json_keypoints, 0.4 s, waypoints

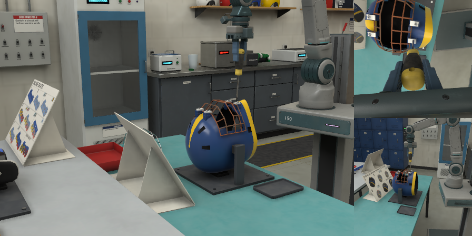R 455 -127 1217, 1 -1 -100, -100 2 -1, 31. Base. Camera 1719 821 1331, -68 -70 -22, -71 70 -1
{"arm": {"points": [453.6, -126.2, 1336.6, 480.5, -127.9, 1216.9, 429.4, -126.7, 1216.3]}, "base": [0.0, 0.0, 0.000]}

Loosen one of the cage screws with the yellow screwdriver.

{"arm": {"points": [457.1, -126.8, 1344.5, 473.9, -141.6, 1224.8, 442.0, -115.1, 1224.3]}}
